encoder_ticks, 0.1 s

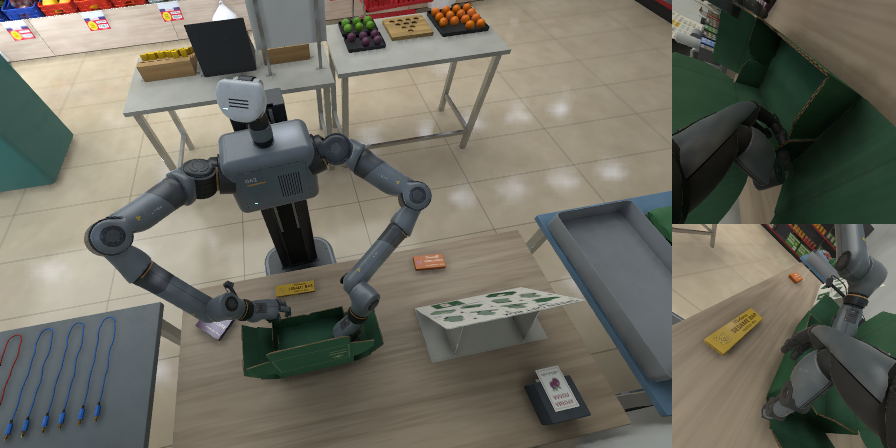R joints 94 70 -132 112 -21 21 83, 430 -123 871, 0 -1 -100, 4 100 -1, 82, tips 17 -2 124, 28 96 124, 6 96 124, -13 40 67. L joints 54 58 -79 104 59 -33 -31, 585 112 824, 43 15 -89, -4 99 15, 0, tips 18 -35 107, 24 -50 109, 6 -45 63, -14 -43 56. Torso joints 675. Base. Camera 846 36 1975, -54 12 -83, 26 96 -4
3120,2847,543,3320,1809,2282,2988,82,17,-2,124,28,96,124,6,96,124,-13,40,67,2662,2706,1144,3237,2724,1678,1698,0,18,-35,107,24,-50,109,6,-45,63,-14,-43,56,675,0,0,2048

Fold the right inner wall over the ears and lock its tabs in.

3117,2960,594,3322,1745,2376,2998,81,17,-2,124,28,96,124,6,96,124,-13,40,67,2663,2699,1139,3229,2727,1675,1694,0,19,-48,102,23,-37,98,6,-45,63,-13,-43,57,674,0,0,2048
